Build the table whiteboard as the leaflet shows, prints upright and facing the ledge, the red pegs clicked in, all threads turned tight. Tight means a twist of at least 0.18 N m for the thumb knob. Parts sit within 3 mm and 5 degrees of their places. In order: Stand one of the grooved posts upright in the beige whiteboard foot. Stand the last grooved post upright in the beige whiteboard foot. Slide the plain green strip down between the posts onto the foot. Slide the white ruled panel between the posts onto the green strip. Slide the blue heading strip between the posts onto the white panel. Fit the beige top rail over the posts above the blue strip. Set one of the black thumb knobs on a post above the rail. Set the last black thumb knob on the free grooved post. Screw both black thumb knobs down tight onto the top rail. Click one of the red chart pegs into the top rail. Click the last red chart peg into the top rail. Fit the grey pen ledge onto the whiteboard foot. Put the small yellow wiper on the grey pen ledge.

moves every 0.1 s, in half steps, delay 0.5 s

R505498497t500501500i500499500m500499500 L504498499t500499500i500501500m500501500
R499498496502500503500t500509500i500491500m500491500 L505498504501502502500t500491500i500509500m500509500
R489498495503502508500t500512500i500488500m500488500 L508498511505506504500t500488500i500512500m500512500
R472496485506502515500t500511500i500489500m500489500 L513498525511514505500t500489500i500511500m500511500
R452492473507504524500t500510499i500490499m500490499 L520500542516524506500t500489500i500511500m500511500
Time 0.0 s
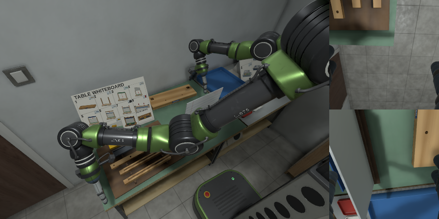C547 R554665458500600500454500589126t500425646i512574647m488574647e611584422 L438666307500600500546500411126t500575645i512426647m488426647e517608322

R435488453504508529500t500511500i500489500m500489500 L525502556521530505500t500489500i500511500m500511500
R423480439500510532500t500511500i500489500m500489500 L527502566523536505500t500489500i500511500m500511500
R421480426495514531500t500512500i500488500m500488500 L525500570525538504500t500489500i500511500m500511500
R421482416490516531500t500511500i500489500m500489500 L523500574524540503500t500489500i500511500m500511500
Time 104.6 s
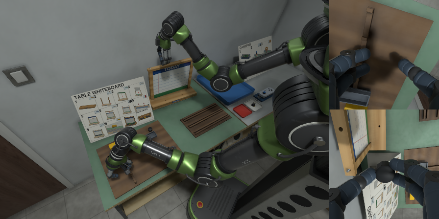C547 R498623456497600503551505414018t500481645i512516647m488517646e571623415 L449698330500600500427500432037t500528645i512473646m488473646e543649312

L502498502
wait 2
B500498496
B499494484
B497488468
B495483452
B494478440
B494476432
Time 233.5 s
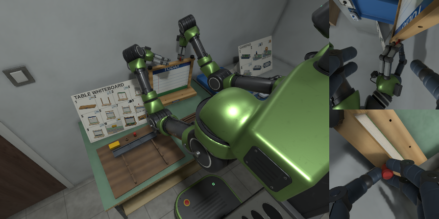C547 R527640497490599497484495401003t500490645i512511647m488509647e575634428 L498627468579545541449514585073t500545646i512456647m488455647e497652371

hold
R503502501
R503502498
hold
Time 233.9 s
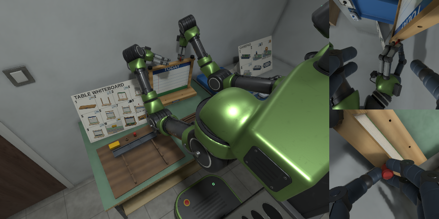C547 R527640496490599497484495401003t500490645i512511647m488509647e575635428 L498627468579545541449514585073t500545646i512456647m488455647e497652371

Ri500493498
hold
hold
hold
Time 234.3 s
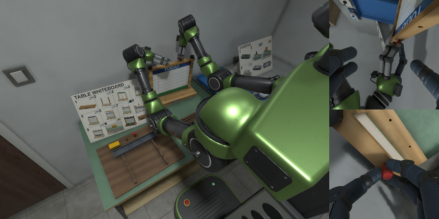C547 R526640497490599497484495401003t500490645i512511646m488509647e574634428 L498627468579545541449514585073t500545646i512456647m488455647e497652371

L502502503500500507500t500492500i500508500m500508500
L504506510497502514500t500488500i500512500m500511500
L508512521497502525500t500488500i500512500m500512500
L511518529495504534500t500499500i500501500m500501500
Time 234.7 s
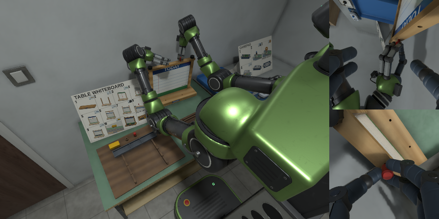C547 R526640496490599497484495401003t500490645i512511646m488509647e575635428 L498627468579545541449514585073t500545646i512456647m488455647e497652371

L512524535495504541500t500493499i500505499m500506499
L511524538493504546500t500498500i500501500m500502500
L513526539493504546500t500492498i500506499m500507499
L513524539493504546500t500499500i500503500m500503500
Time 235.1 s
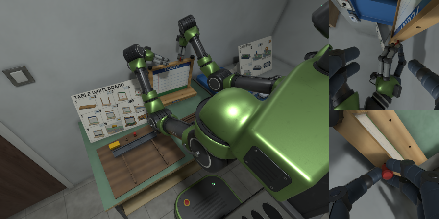C547 R526640496490599497484495401003t500490645i512511646m488509647e575635428 L498627468578548541448512585061t500539646i512461647m488461647e498652371

L511526538493502546500t500495499i500504500m500504499
L512526535494502544500t500500501m500502500
L510530527495502534500t500497500m500503500
L507534519498502523500t500501500i500499500m500499500
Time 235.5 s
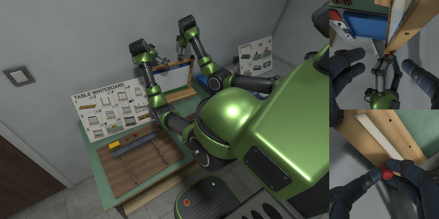C547 R526640496490599497484495401003t500490645i512511646m488509647e575635428 L499632474567564537449504586047t500532645i512467646m488467647e501648376

L504538510498500513500t500501500i500500501m500500501
L501540502
L502534499i500501500
L501524497
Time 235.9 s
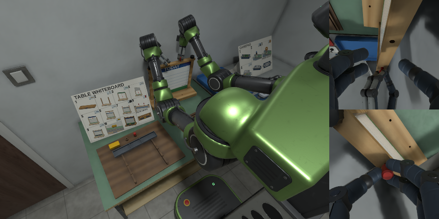C547 R526640497490599497484495401003t500490645i512511646m488509647e575635428 L500636480548581533451494587040t500528645i512471646m488471646e507644382

L502512499
Lm500500499
hold
Lt500497500i500504500m500505499
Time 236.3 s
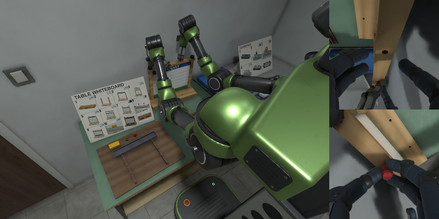C547 R526640497490599497484495401003t500490645i512511646m488509647e575635428 L501643483540586531452491587040t500529645i512471647m488472647e510645382

Lt500496500i500505500m500505500
Rt500507498i500491497m500493497 Lt500496500
Lt500496500i500505500m500504500
Lt500496500i500505500m500504500
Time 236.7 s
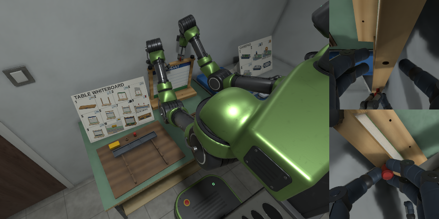C547 R526640497490599497484495401003t500490645i512511646m488509647e575635428 L501646483540586531452490587040t500529645i512472646m488472647e510647381

Lt500496500i500505500m500504500
Ri500494498 Lt500496500i500505500m500504500
Lt500501500i500505500m500504500
Li500499500m500501500
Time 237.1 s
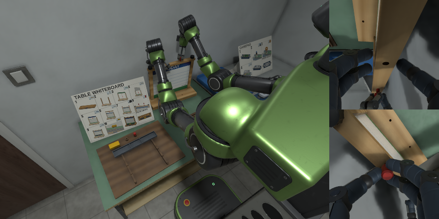C547 R526640497490599497484495401003t500489645i512510646m488509647e575635428 L501646483540586531452490587031t500525645i512477646m488477646e510647381

Lt500494498i500504498m500503499
Lt500487496i500507497m500506498
Lt500484495i500512496m500511496
Lt500486495
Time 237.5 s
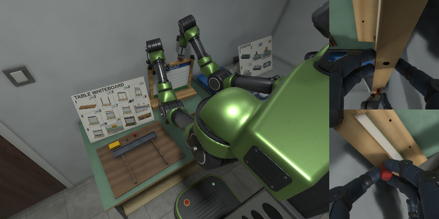C547 R526640497490599497484495401003t500489646i512509646m488509646e575635428 L501646483540586531452491587024t500522645i512481647m488481646e510647381

Li500512496m500512496
hold
hold
hold
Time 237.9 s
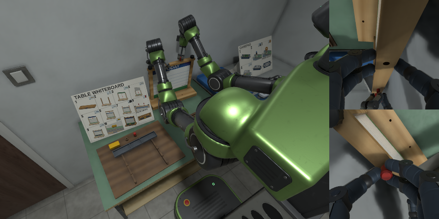C547 R527640497490599497484495401003t500489646i512510646m488509646e575635428 L501646483540586531452491587022t500521645i512482646m488482646e510647381

Rt500508496i500493497m500495498
L499496498
hold
hold
L501496497
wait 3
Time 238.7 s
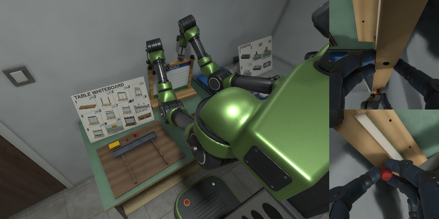C547 R527640497490599497484495401003t500489645i512509646m488509646e575635428 L501646483540586531452491587021t500520645i512482646m488482646e510647381

hold
R501498497t500506498i500496498m500495498
Rt500502499i500499499m500498499
Rt500499500i500501500m500501500
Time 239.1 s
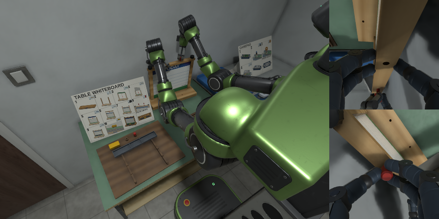C547 R527640497490599497484495401003t500489645i512509646m488510647e575635428 L501646483540586531452491587021t500520645i512482646m488482646e510647381

Rt500498500i500502500m500502500
Rt500497500i500503500m500503500
Rt500496500i500504500m500504500
Rt500495500i500506501m500506500
Ri500506501m500506500
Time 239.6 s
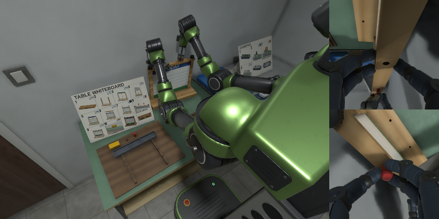C547 R526640497490599497484495401004t500489645i512510646m488511647e575635428 L501646483540586531452491587021t500520645i512482646m488482646e510647381

Ri500504500m500503499
Ri500501500
Rt500499500m500499500
hold
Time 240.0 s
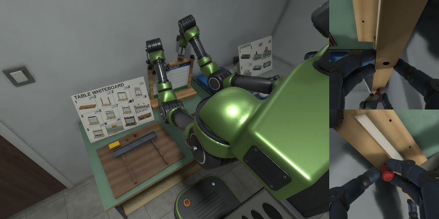C547 R526640497490599496484495401010t500486645i512512646m488514647e575635428 L501646483540586531452491587021t500520645i512482646m488482646e510647381

hold
hold
hold
hold
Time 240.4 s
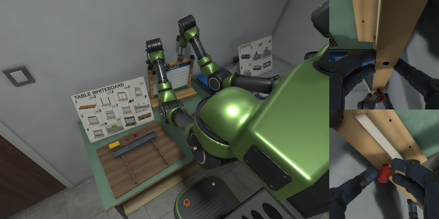C547 R526640497490599497484495401019t500482645i512518646m488518646e575635428 L501646483540586531452491587021t500520645i512482646m488482646e510647381

hold
hold
hold
hold
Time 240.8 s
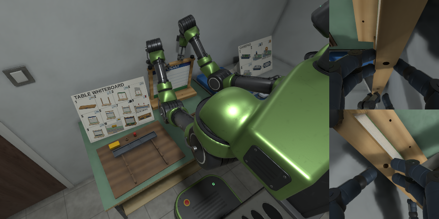C547 R526640497490599497484495401019t500481645i512517646m488518647e575635428 L501646483540586531452491587021t500520645i512482646m488482646e510647381

R502488496500498500500 Lt500493498i500506498m500506498
R503476498500496500500 Lt500501500i500501500m500501500
R509462504499488498500 Lt500502500i500498500m500498500
R516458511497480495500 Lt500502500i500497500m500497500
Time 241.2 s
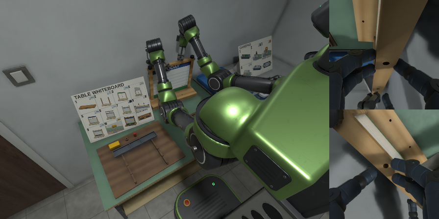C547 R526640497490599497484495401019t500481645i512517646m488517647e575635428 L501646483540586531452491587021t500520645i512482646m488482646e510647381

R526460519493468493500 Lt500503500i500496500m500496500
R532464525492460491500 Lt500505500i500494500m500494500
R534468528492454491500 L502492499t500504500i500494500m500494500
R534468528492454491500 L501482497
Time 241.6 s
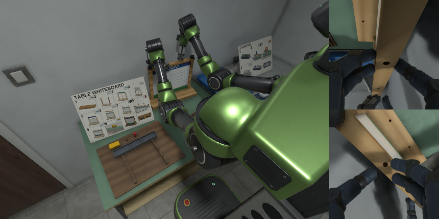C547 R527638497490599496486495401019t500481645i512517646m488517647e574634428 L501646483540586531452491587023t500522645i512481647m488481646e510647381

R528472523493460493500 L499466498499502503500t500501500
R524478516494468494500 L495458496497502507500
R514486508498480497500 L488454496492504514500
L482460494487506520500
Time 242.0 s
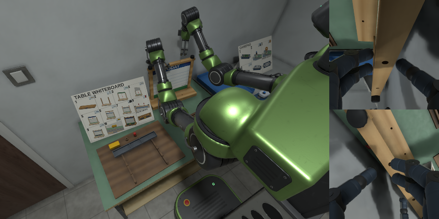C547 R531632500496600491503491400019t500481645i512517646m488517647e575628432 L501646483540586531452490587032t500526645i512476647m488476647e510647381

L476464496484508527500
L474468495483508529500
L476472496485506526500
L481478495488504522500
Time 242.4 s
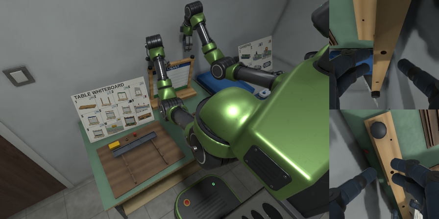C547 R535628504503599487525487404019t500481645i512517646m488517647e578622437 L500641483538587530453490588037t500527645i512473647m488473647e510644383

L488486496
hold
hold
hold
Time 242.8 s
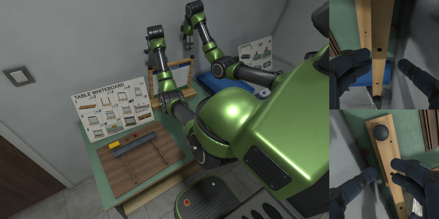C547 R536627504503599487527487405019t500481645i512517646m488517647e578621437 L496635482526594521458492590037t500527645i512473647m488473647e510636387

L498502482499498503500t500497500i500504500m500504500
L497506464499496506500t500496500i500505500m500505500
L495514435496490509500t500499500i500501500m500501500
L489522410494486513500t500496499i500503499m500503499
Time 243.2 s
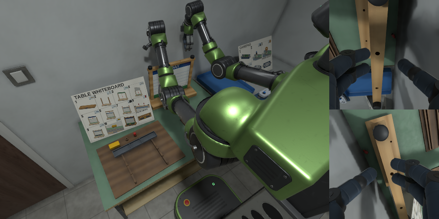C547 R536627504503599487527487405019t500481645i512517646m488517647e578621437 L494633482519597516459493591037t500527645i512473647m488473647e510632390

L485534392491482515500t500498500i500502500m500502500
L478542384491480515500t500495499i500504499m500504499
L472552383490480514500t500491497i500508498m500508498
L467560386490480514500t500501501i500499501m500499501
L462568392490478511500i500498501m500498501
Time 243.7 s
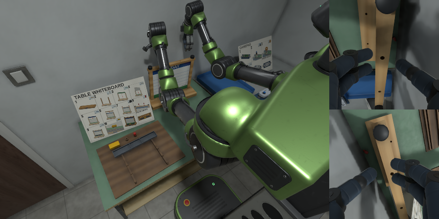C547 R536627504503599487527487405019t500481645i512517646m488517647e578621437 L493635478516597516458492590031t500525645i512476647m488476646e511636388

L457572397490478511500
L454576399492476510500
L454578404492476510500
L452582407493474507500
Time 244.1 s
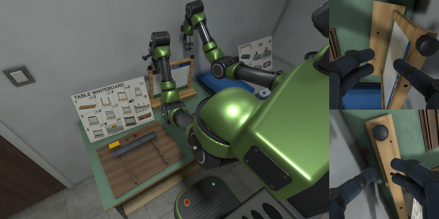C547 R536627504503599487527487405019t500481645i512517646m488517647e578621437 L490641460507599513449492586022t500520644i512480646m488480645e513649380

L450582408493472504500
L449582409494470501500
L448580408494466501500
L448580408494466499500
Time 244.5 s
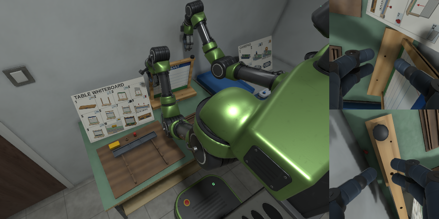C547 R536627504503599487527487405019t500481645i512517646m488517647e578621437 L483653442499600509439493579027t500523646i512479646m488479646e514662368

L448578408496464498500
L446578409497466495500
L444576410497466495500
L446574413499468494500
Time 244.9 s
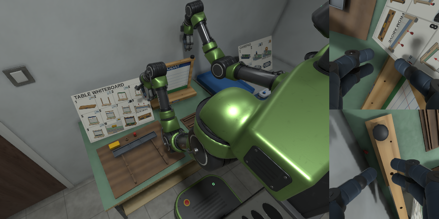C547 R536627504503599487527487405019t500481645i512517646m488517647e578621437 L474667427495600505427493568027t500523646i512479646m488479646e514672355

L450570418500470496500
L459556434499476498500
L469540451499484498500
L483522473499490498500
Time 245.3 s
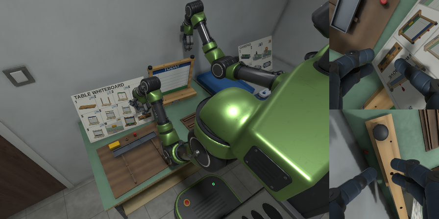C547 R536627504503599487527487405019t500481645i512517646m488517647e578621437 L465680412496600501415496553027t500523646i512478646m488479646e515679343

hold
L500502496
hold
hold
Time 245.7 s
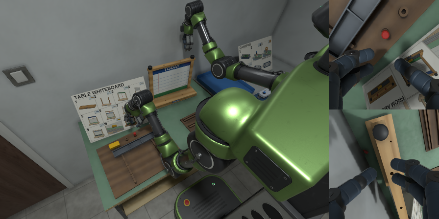C547 R536627504503599487527487405019t500481645i512517646m488517647e578621437 L457692398499600500407499537027t500523646i512478646m488479646e516683332

L501514497
L501530497
L502550496
L503558498
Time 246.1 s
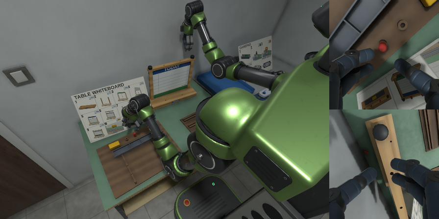C547 R536627504503599487527487405019t500481645i512517646m488517647e578621437 L454695395500600500406500533027t500523646i512478646m488479646e517684330

L502558499501500502500
L502550499
L502538499
L502528499
hold
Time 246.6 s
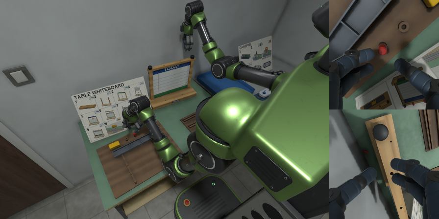C547 R536627504503599487527487405019t500481645i512517646m488517647e578621437 L454699395500600500406500533027t500523646i512478646m488479646e518684329

hold
hold
Lt500496500i500504500m500504500
Lt500495500i500505500
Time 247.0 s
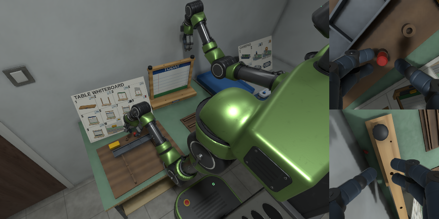C547 R536627504503599487527487405019t500481645i512517646m488517647e578621437 L455708395500600500406500533027t500523646i512478646m488479646e520685326

Lt500495500m500505500
Lt500495500i500505500m500505500
Lt500495500i500505500m500505500
Lt500495500i500505500m500505500
Lt500495500i500505500m500505500
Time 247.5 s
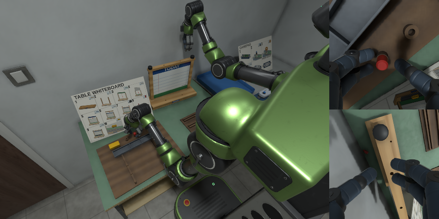C547 R536627504503599487527487405019t500481645i512517646m488517647e578621437 L455710395500600500406500533026t500522646i512479646m488479646e521686325

Lt500495500i500505500m500505500
Lt500499500i500505500m500501500
Lt500497499i500502499m500502499
Lt500494497i500503498m500504498
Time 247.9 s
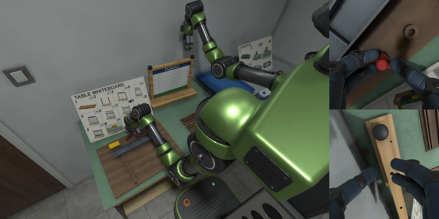C547 R536627504503599487527487405019t500481645i512517646m488517647e578621437 L455710395500600500406500533014t500516646i512485647m488485646e521686325

Lt500491496i500504497m500506497
Lt500493497i500504498m500505498
L501492497i500505498
L501484497
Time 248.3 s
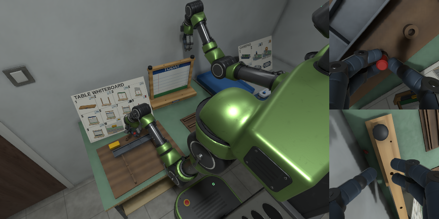C547 R536627504503599487527487405019t500481645i512517646m488517647e578621437 L455710395500600500406500533007t500513646i512489647m488488647e521686325

L502468499
L502456499
L502450499m500506498
L502454499t500493497
